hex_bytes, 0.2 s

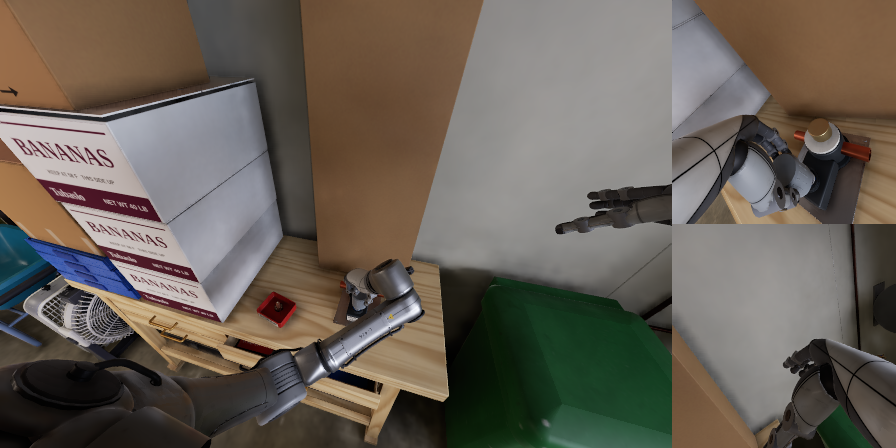R 408 226 317, -39 60 70, 86 -4 51, 104, tips 9 -10 133, 25 112 135, 7 113 135, -11 113 131. L 76 653 452, 1 100 0, 63 -1 -77, 42, tips 14 -21 134, 27 -78 135, 7 -79 135, -11 -46 60. Camera 789, 0 62 78, 100 0 0

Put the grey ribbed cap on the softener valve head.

8047FD8048008008000008008008008008008008008008008008008008357AF84F80C7FB726BBD800800800800800800800800800800800800
